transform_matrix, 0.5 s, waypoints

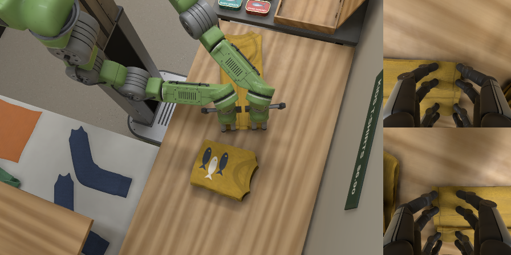R 461 -146 820, 0 0 -100, -34 94 0, 35, tips 19 -25 147, 18 25 147, -18 25 147, -18 -25 147. L 567 -106 820, 0 0 -100, 34 -94 0, 34, tips 18 25 147, 18 -25 147, -18 -25 147, -18 26 147. Base. Camera 657 -511 2052, -25 23 -94, 93 33 -17
right matrix: -0.939 -0.344 0.001 0.461 -0.344 0.939 0.001 -0.146 -0.002 0.000 -1.000 0.820; gripper: 0.035; thumb: 0.019 -0.025 0.147; index: 0.018 0.025 0.147; middle: -0.018 0.025 0.147; ring: -0.018 -0.025 0.147
left matrix: 0.940 0.341 -0.005 0.567 0.341 -0.940 -0.001 -0.106 -0.005 -0.001 -1.000 0.820; gripper: 0.034; thumb: 0.018 0.025 0.147; index: 0.018 -0.025 0.147; middle: -0.018 -0.025 0.147; ring: -0.018 0.026 0.147
base: 0.000 0.000 0.000

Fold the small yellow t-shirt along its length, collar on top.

right matrix: -0.939 -0.344 0.002 0.461 -0.344 0.939 0.001 -0.145 -0.002 0.000 -1.000 0.817; thumb: 0.019 -0.026 0.147
left matrix: 0.940 0.341 -0.005 0.567 0.341 -0.940 -0.001 -0.107 -0.005 0.000 -1.000 0.814; gripper: 0.035; index: 0.018 -0.026 0.147; ring: -0.018 0.025 0.146
